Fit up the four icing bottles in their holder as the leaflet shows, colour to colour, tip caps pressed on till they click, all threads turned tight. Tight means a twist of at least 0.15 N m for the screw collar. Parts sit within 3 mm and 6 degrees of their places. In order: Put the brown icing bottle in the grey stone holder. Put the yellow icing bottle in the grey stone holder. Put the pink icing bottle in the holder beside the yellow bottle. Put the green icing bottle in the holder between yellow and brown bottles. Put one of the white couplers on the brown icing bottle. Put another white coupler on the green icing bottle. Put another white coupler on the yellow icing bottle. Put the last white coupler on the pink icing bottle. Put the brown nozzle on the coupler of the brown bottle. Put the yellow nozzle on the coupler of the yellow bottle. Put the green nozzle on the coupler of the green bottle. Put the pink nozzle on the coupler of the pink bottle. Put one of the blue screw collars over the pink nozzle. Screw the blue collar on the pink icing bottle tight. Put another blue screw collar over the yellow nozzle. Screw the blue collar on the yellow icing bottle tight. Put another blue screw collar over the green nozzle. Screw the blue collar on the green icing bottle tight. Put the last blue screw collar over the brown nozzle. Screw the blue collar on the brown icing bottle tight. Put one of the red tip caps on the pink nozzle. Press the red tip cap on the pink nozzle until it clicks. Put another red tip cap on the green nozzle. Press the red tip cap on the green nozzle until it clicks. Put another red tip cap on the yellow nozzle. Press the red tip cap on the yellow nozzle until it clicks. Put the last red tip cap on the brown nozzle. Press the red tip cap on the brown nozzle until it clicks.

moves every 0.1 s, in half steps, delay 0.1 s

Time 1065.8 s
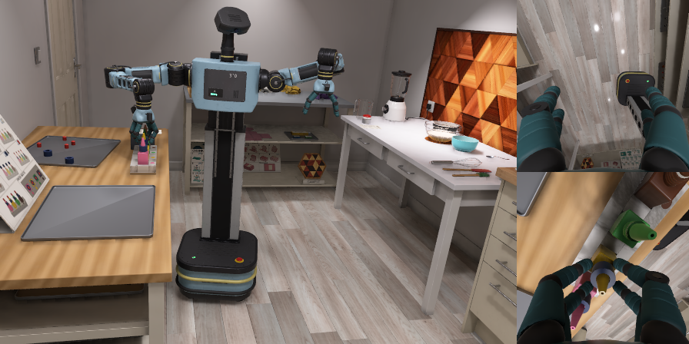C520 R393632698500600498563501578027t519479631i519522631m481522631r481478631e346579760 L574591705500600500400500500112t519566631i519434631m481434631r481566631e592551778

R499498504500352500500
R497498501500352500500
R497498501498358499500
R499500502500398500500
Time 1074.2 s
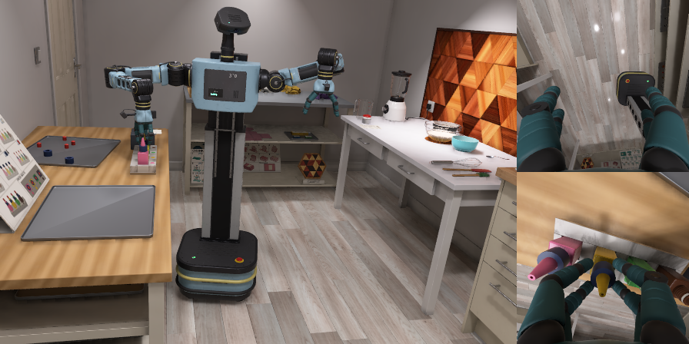C520 R393633698501600499452501588021t519482632i519520631m481520631r481480632e346579760 L574591705500600500400500500112t519566631i519434631m481434631r481566631e592551778

R499500502500550500500t500503500i500494500m500494500r500506500
R499500502500586500500t500504498i500496498m500496498r500504498
R499500502499618502500t500508498i500492497m500492497r500508497
R499500502499640502500t500510496i500489495m500488495r500511495e501496496
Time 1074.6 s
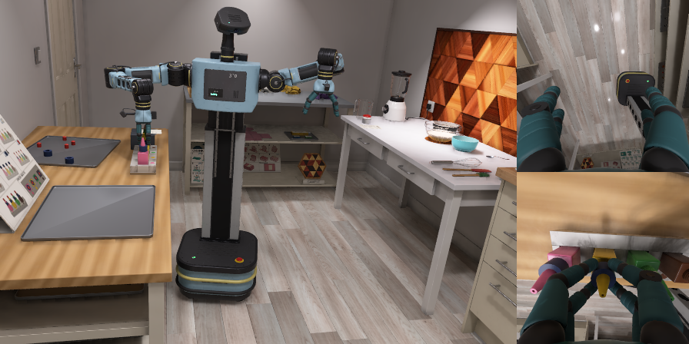C520 R393633698501600499482501598012t519487631i519515631m481516631r481486631e346579760 L574591705500600500400500500112t519566631i519434631m481434631r481566631e592551778

R499500502499650502500t500510496i500488495m500487494r500511495
R499498502500652500500i500488495m500486494r500511495
R501500503500652500500m500487495
R501498503500652500500
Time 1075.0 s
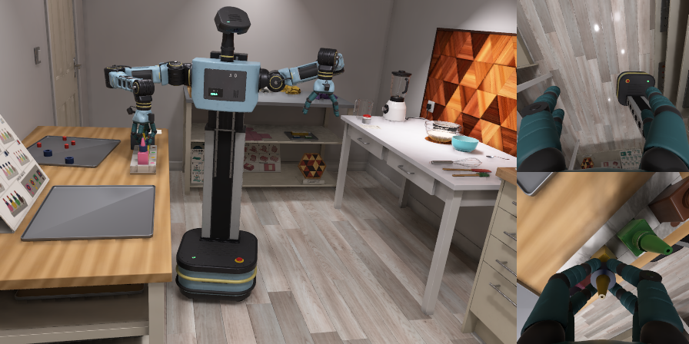C520 R392633698499600498561502579006t519490630i519512630m481514630r481488630e346579760 L574591705500600500400500500112t519566631i519434631m481434631r481566631e592551778

R499500502500652500500i500489495r500511495
R499498502500652500500
R499500502500652500500
R499500502500652500500e502498494
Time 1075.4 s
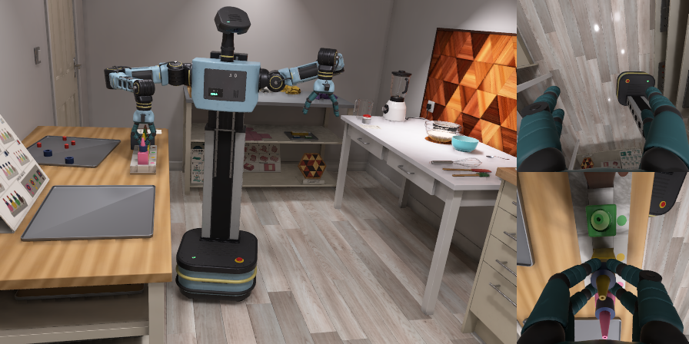C520 R393633698498600500600502505006t519490630i519512630m481514630r481488630e347580759 L574591705500600500400500500112t519566631i519434631m481434631r481566631e592551778

R499500502500652500500
R499498502500652500500
R499498502500652500500
R499500502500652500500
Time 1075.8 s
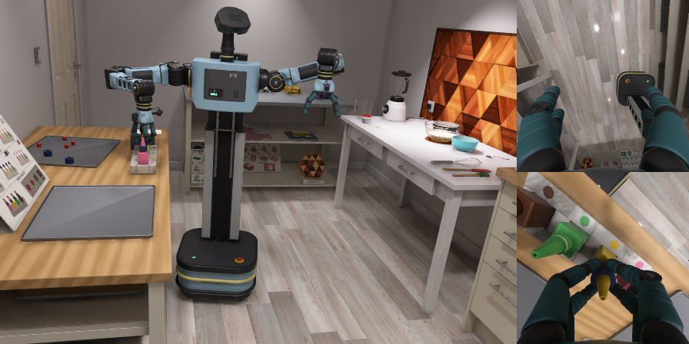C520 R393634698499600501569502427006t519490630i519512630m481514630r481488630e347580758 L574591705500600500400500500112t519566631i519434631m481434631r481566631e592551778

R499500502499652502500
R499500502499652502500
R499500502499652502500e500498500
R499500502498652499500
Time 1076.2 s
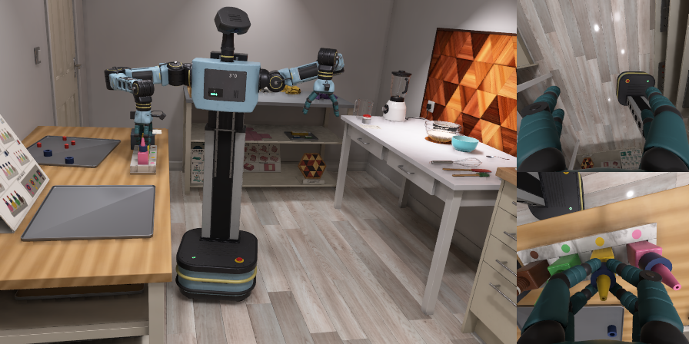C520 R393634698499600502490502401006t519490630i519512630m481514630r481488630e347581758 L574591705500600500400500500112t519566631i519434631m481434631r481566631e592551778

R497500501498652499500
R497500501498652499500
R499500502500652500500
R499500502500652500500
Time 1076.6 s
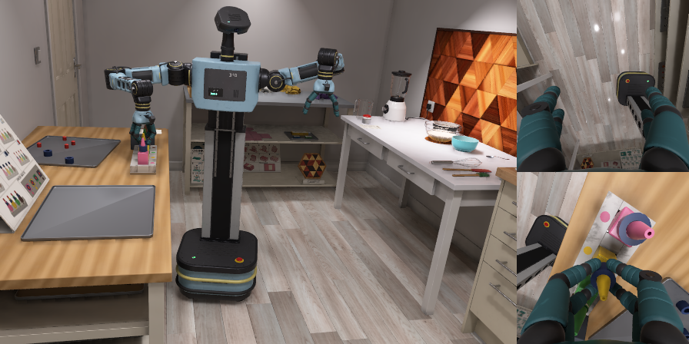C520 R392634698501600502418502443005t519490630i519512630m481514630r481488630e347581759 L574591705500600500400500500112t519566631i519434631m481434631r481566631e592550778

R499500502500652500500e496496505
R499500502499652502500
R499500502499644502500
R499500502500604500500
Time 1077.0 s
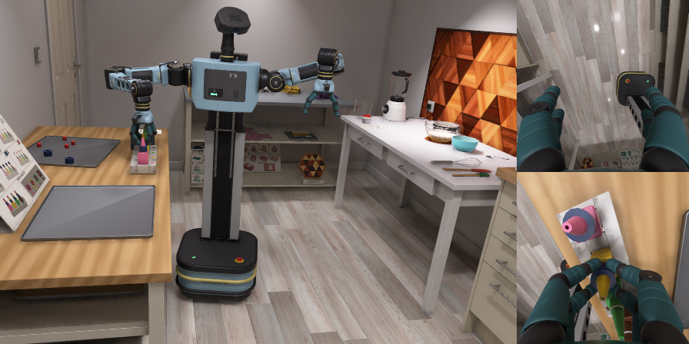C520 R393634698502600500403502526005t519490630i519512630m481514630r481488630e347580760 L574591705500600500400500500112t519566631i519434631m481434631r481566631e592551778

R499500502500558500500
hold
R499498502
hold
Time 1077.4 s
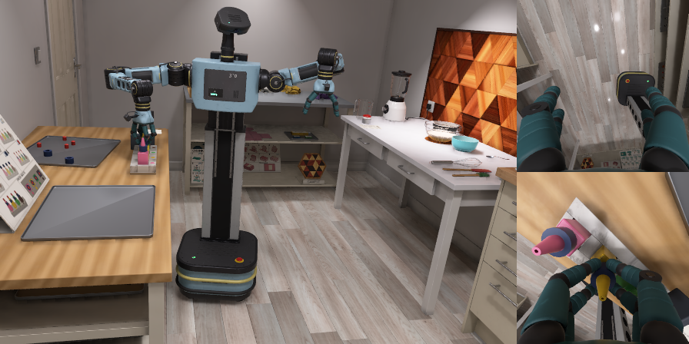C520 R393634698502600500418501558005t519490630i519512630m481514630r481488630e346580760 L574591705500600500400500500112t519566631i519434631m481434631r481566631e592551778

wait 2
R499498502498496499500t499506497i500491496m500489495r500509496
R499498502498488499500t499499499i500498499m500496498r500502499
R499498502500460500500t499491501i500507501m500505500r500494501
R499498502500428500500t499489501i500509501m500507501r500491501
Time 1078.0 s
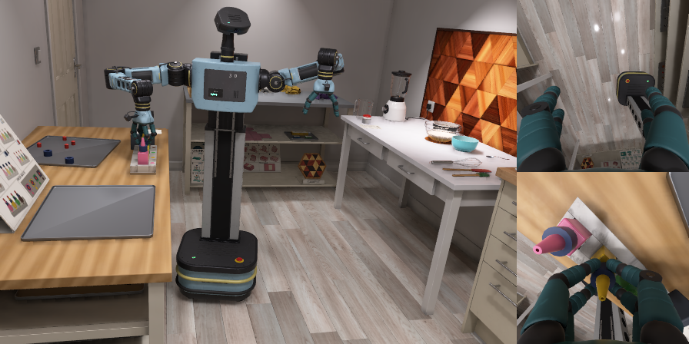C520 R393634698502600499416502555007t519489630i519513630m481514630r481487630e346580760 L574591705500600500400500500112t519566631i519434631m481434631r481566631e592551778

R499500502500394500500t499489501i500510501m500508501r500491501
R499500502500370500500
R499500502500356500500t500498500i500503500m500502500r500497500
R499498502500350500500e502496494
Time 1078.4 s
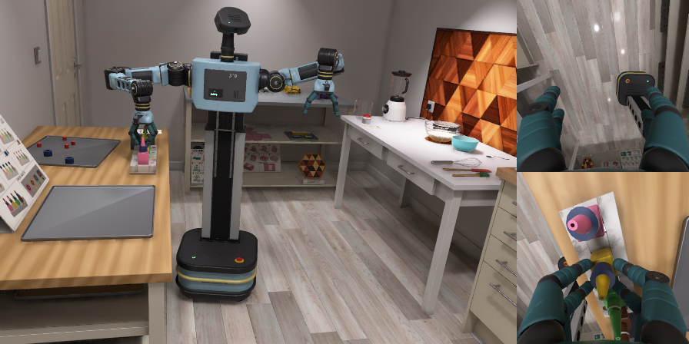C520 R392634698502600501400502499028t518477631i519522631m481522631r481478631e347581760 L574591705500600500400500500112t519566631i519434631m481434631r481566631e592551778

R499498502500350500500i500499500r500501500
R499498502500350500500r500501500
R499500502500348500500
R499500502501348498500
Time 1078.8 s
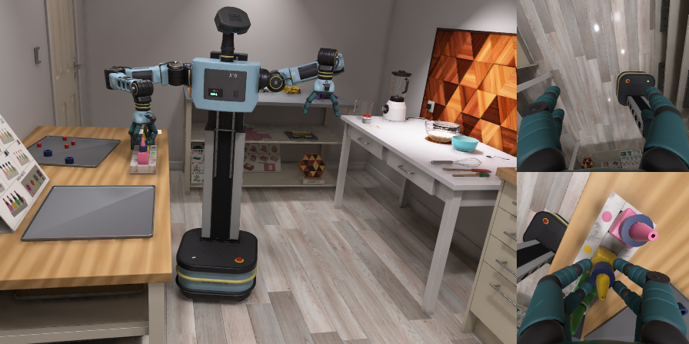C520 R392634698500600502435501424028t518478631i519522631m481522631r481478631e347580759 L574591705500600500400500500112t519566631i519434631m481434631r481566631e592551778

R499500502501348498500
R499498502500350500500e501496496
R499498502500350500500
R501498503500348500500
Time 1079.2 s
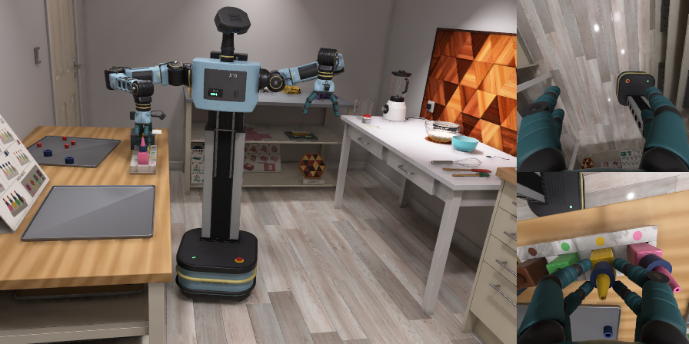C520 R392634698499600502516502401027t518478631i519521631m481522631r481479631e347581759 L574591705500600500400500500112t519566631i519434631m481434631r481566631e592551778

R501500503500348500500
R501500503500348500500
R499498502500350500500
R499498502500350500500
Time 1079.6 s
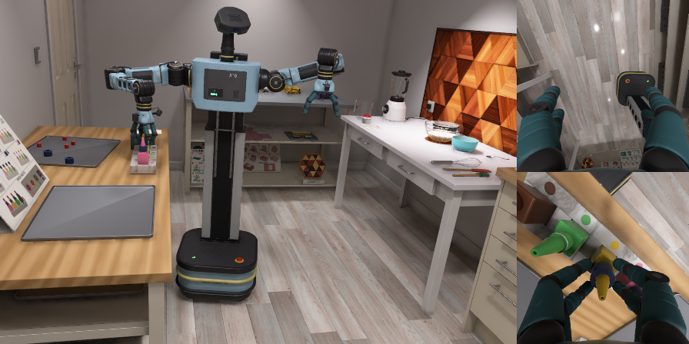C520 R393634698498600500585502448027t518478631i519521631m481522631r481479631e347580759 L574591705500600500400500500112t519566631i519434631m481434631r481566631e592551778

R499498502500348500500e500494500
R499500502500348500500
R499500502500348500500
R499500502500350500500
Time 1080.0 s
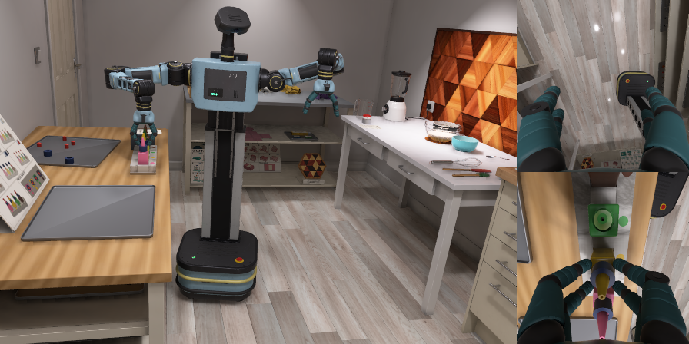C520 R393634698499600499595501531027t518478631i519521631m481522631r481479631e347580759 L574591705500600500400500500112t519566631i519434631m481434631r481566631e592551778

R499498502500350500500
R499498504500350500500
R499498504500348500500
R499498504498356499500e499496502
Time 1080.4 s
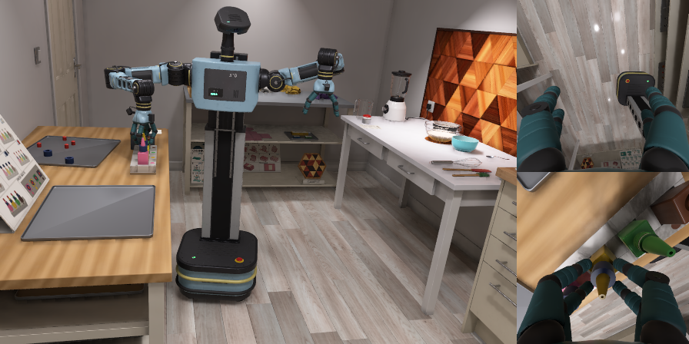C520 R393634698500600499539501592027t518478631i519521631m481522631r481479631e347580760 L574591705500600500400500500112t519566631i519434631m481434631r481566631e592551778

R499498502498396499500
R499500502498442499500
hold
hold
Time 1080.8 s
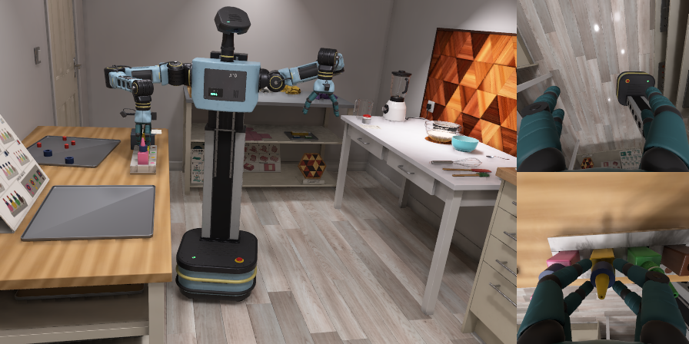C520 R393634698501600498484502599027t518478631i519521631m481522631r481479631e346579760 L574591705500600500400500500112t519566631i519434631m481434631r481566631e592551778

hold
R499498502
R499498502500502500500t500510500i500491500m500495500r500505500
R499498502500504500500
R499498502500516500500t500505500i500496500
R499500502500536500500t500503500i500496500m500495500r500505500
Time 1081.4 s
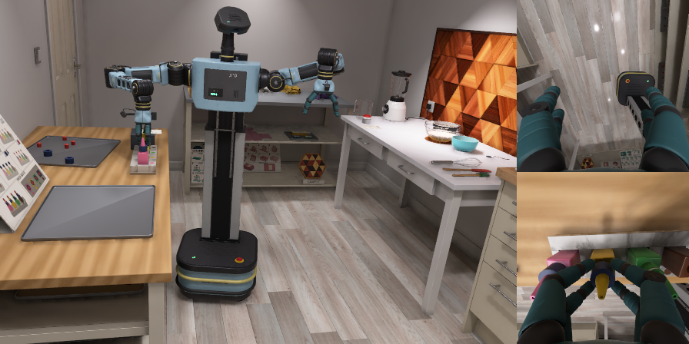C520 R393634698501600498484502599016t518485631i519516631m481519631r481482631e346579760 L574591705500600500400500500112t519566631i519434631m481434631r481566631e592551778

R499500502500568500500t500499500m500496500r500505500
R499500502500602500500m500495500
R499500502500626500500t500505498i500494498m500494498r500505498
R499500502500638500500t500510496i500488494m500487494r500512494e502496494
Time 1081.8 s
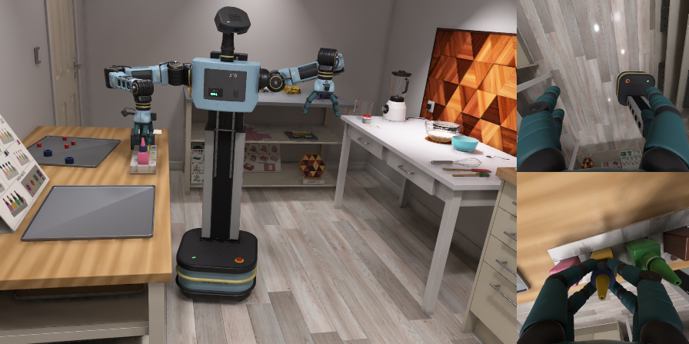C520 R392634698501600498515502599012t518485631i519514631m481516631r481486631e346580760 L574591705500600500400500500112t519566631i519434631m481434631r481566631e592551778

R499500502500642500500t500514494i500482491m500481491r500518491
R500500500500644500500
R499500502500646500500
R499500502500646500500i500485493
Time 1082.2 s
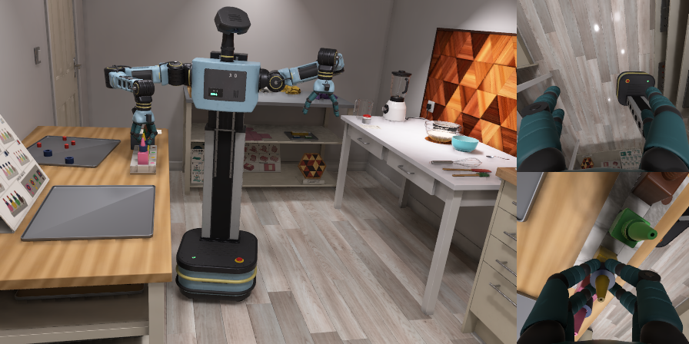C520 R392634698499600498581502558004t519490629i519510629m481513630r481487630e346579760 L574591705500600500400500500112t519566631i519434631m481434631r481566631e592551778

R499500502500646500500
R499498502500644500500
R499498502500644500500
R499500502500644500500e502496494
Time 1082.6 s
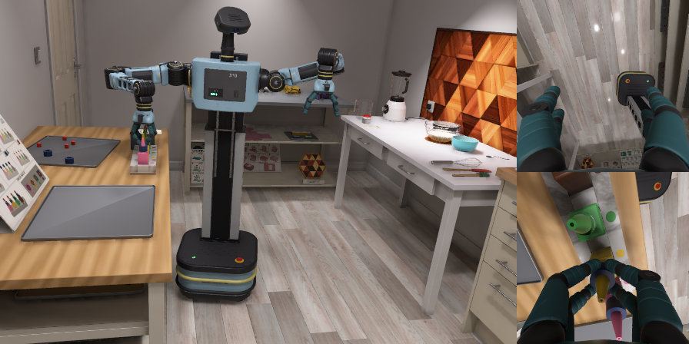C520 R393634698498600500598502480004t519490629i519510629m481513630r481487630e347580759 L574591705500600500400500500112t519566631i519434631m481434631r481566631e592551778

R499500502500646500500
R499500502500646500500
R499500502500634500500
R499500502500616500500
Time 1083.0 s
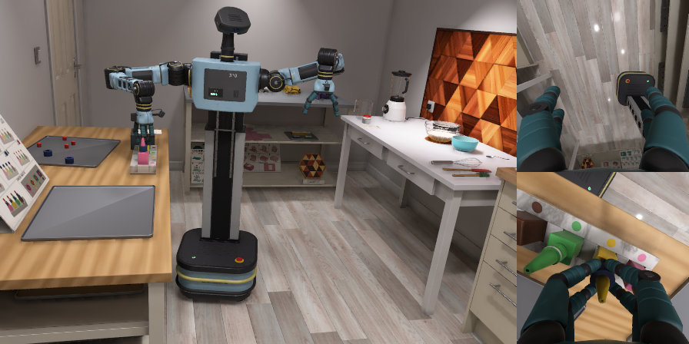C520 R392634698498600501552502414004t519490629i519510629m481513630r481487630e347580758 L574591705500600500400500500112t519566631i519434631m481434631r481566631e592551778

R499498502498598499500
R499498502498588499500
R499498502500586500500
R499500502500584500500
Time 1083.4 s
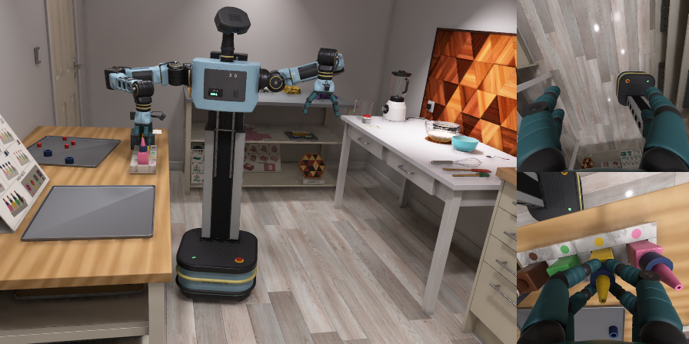C520 R392634698499600502493502400004t519490629i519510629m481513630r481487630e347580758 L574591705500600500400500500112t519566631i519434631m481434631r481566631e592551778

R499500502500584500500
R499498502500584500500
R499498502500584500500
R499498502500584500500
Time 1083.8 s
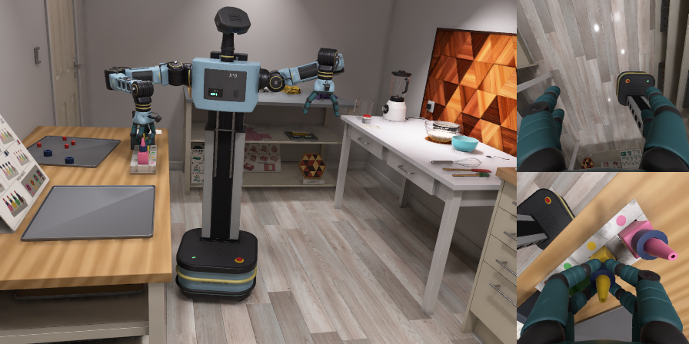C520 R393634698500600502447502415003t519490629i519510629m481513630r481488630e347581759 L574591705500600500400500500112t519566631i519434631m481434631r481566631e592551778

R499498502498584499500
R499498502498586499500e500492500
R499498502500492500500
Rr500513494
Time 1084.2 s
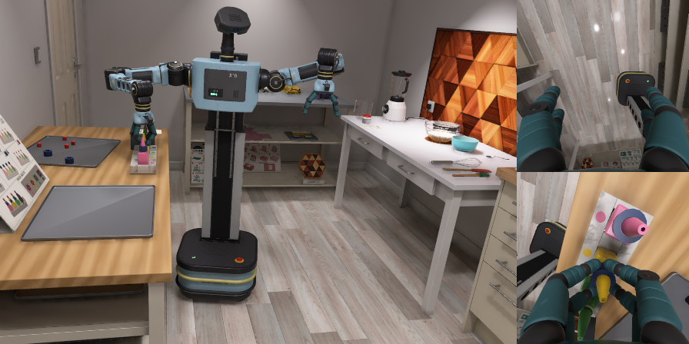C520 R393634698501600502415502448003t519490629i519509629m481513630r481490629e347581759 L574591705500600500400500500112t519566631i519434631m481434631r481566631e592551778

hold
hold
hold
Rm500486493
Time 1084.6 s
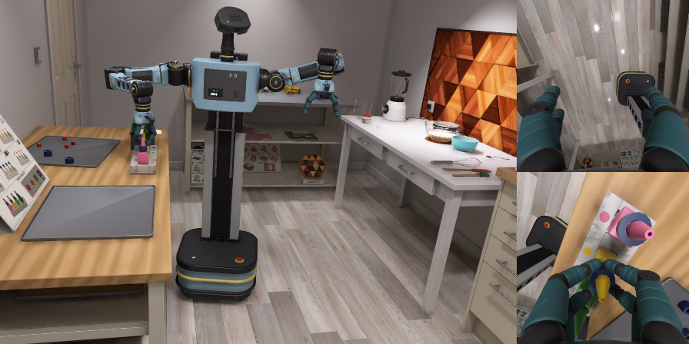C520 R393634698501600502424502436003t519491629i519509629m481511630r481489630e347580759 L574591705500600500400500500112t519566631i519434631m481434631r481566631e592551778

Rt499501499i500494497m500493497r500507497
Rt499487502i500511501m500509501r500491501
R499496502t499477502i500523502m500522502r500478502
R499488502t499475502i500526502m500524501r500476501
R499476502i500522500m500522500
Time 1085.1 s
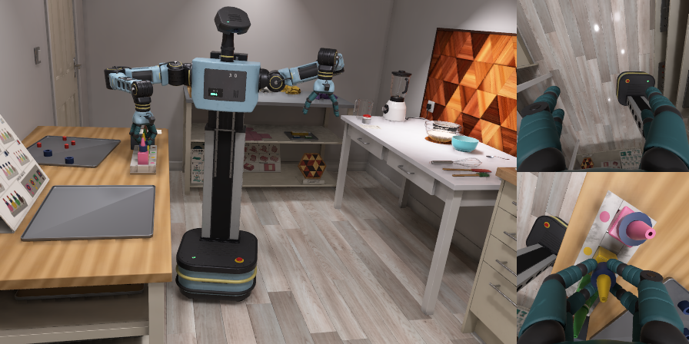C520 R393634698501600502423502436020t519480631i519517630m481518630r481482630e347580759 L574591705500600500400500500112t519566631i519434631m481434631r481566631e592551778

R499446502497500501500t500493500i500510500m500510500r500491500
R491418501497494503500i500503500m500503500
R454414498497466503500m500499500
R411432495499434502500
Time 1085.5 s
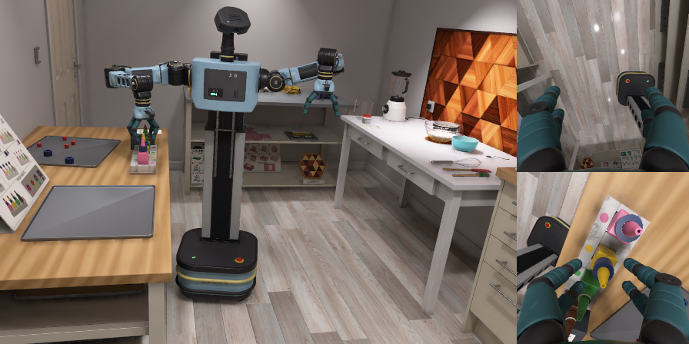C520 R392627698501600501424501435055t518464631i519536631m481537631r481465631e347579759 L574591705500600500400500500112t519566631i519434631m481434631r481566631e592551778

R379472490500406500500
R369504489500390500500r500501500
R373530491500382500500
R379542490500378500500
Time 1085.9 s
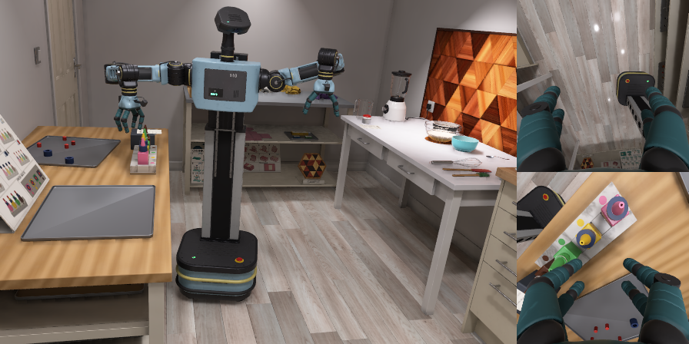C520 R376620696500600500459500409055t518464631i519535631m481535631r481464631e344576765 L574591705500600500400500500112t519566631i519434631m481434631r481566631e592551778

R385548490500378500500
R389550492499378502500
R389550492497378501500
R387550491497378501500
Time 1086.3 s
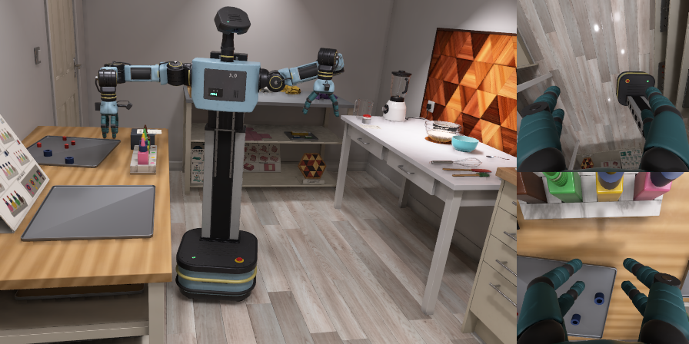C520 R357627694501600501526501404055t518464631i519535631m481535631r481465631e343576769 L573591705500600500400500500112t519566631i519434631m481434631r481566631e592551778

R385550492497378501500
R381552491499380502500
R383554492499388502500
R387554491499400502500
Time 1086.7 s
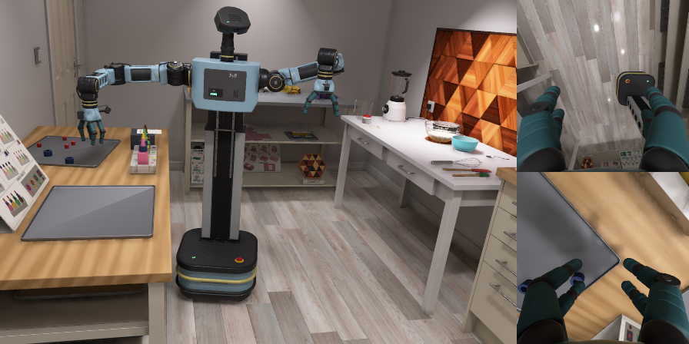C520 R338635693501600500582499443055t518464631i519535631m481535631r481465631e343578769 L573591705500600500400500500112t519566631i519434631m481434631r481566631e592551778

R404550492497420503500
R420546493497438503500
R444538497499460504500
R465532499499476504500
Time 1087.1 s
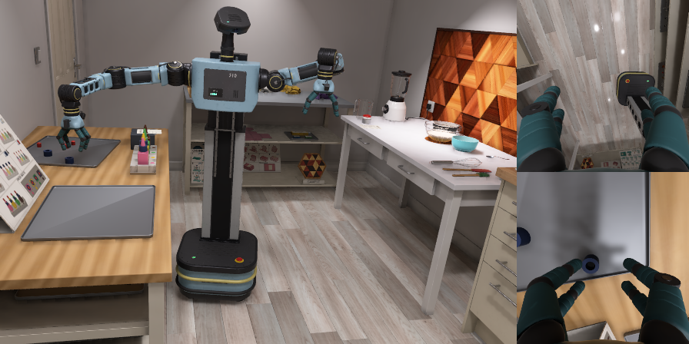C520 R322644691502600500599498489055t518464631i519535631m481535631r481465631e345581763 L573591705500600500400500500112t519566631i519434631m481434631r481566631e592551778

R483522501
hold
hold
hold
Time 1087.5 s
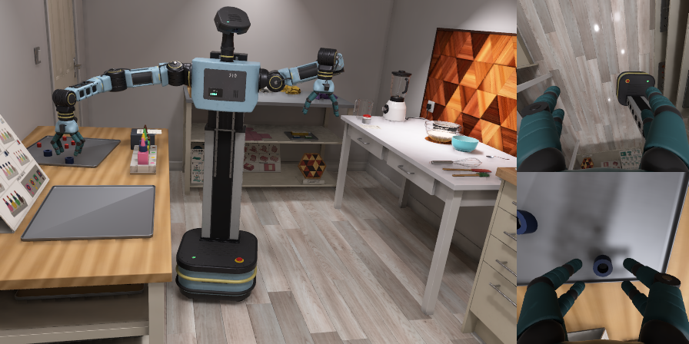C520 R317648691500600500600500500055t518464631i519535631m481535631r481465631e346583761 L573591705500600500400500500112t519566631i519434631m481434631r481566631e592551778

hold
R501498503500500500500
R501502503t500506500i500494500m500494500r500506500
R502514501t500512500i500488500m500488500r500512500
R502528501t500512500i500488500m500488500r500512500
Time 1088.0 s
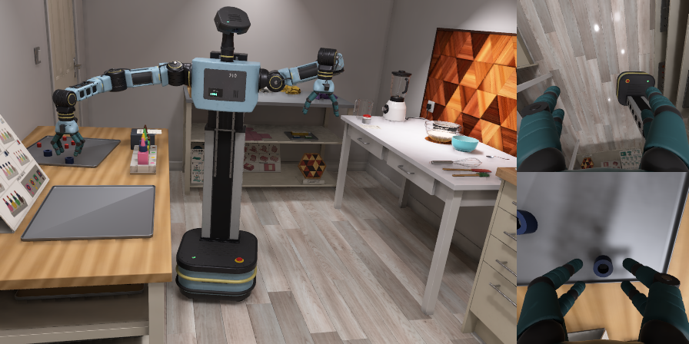C520 R317648691500600500600500500050t518467631i519533631m481533631r481467631e346583761 L573591705500600500400500500112t519566631i519434631m481434631r481566631e592551778

R502536501t500512500i500488500m500488500r500512500
R501538503t500513500i500487500m500488500r500513500
R499528502t500511500i500488500m500488500r500512500
R499518502t500504499i500494499m500495499r500506499
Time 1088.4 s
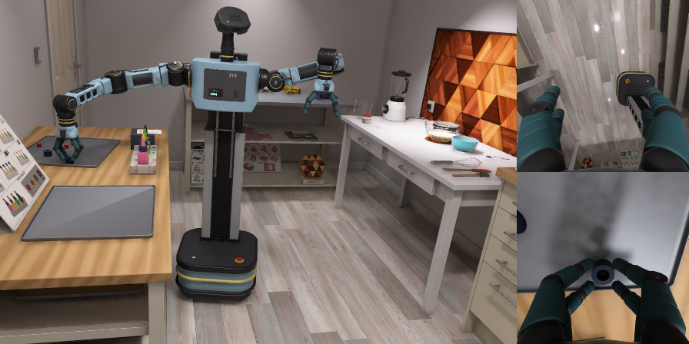C520 R317654691500600500600500500020t518483632i519519631m481519631r481482631e347585760 L573591705500600500400500500112t519566631i519434631m481434631r481566631e592551778

Rt500503500i500496500m500496500r500504500
R501504503t500503498i500495498m500496498r500505498
Rt500507498i500490497m500491497r500510497
Rt500510496i500485494m500486494r500515493
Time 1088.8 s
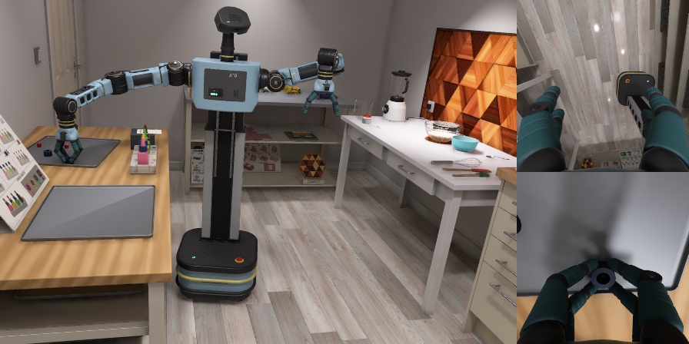C520 R317656690500600500600500500011t518487631i519514631m481515631r481486631e348585759 L574591705500600500400500500112t519566631i519434631m481434631r481566631e592551778

hold
R503496503r500514494
R515476507500496500500r500512495
R534452511500492500500
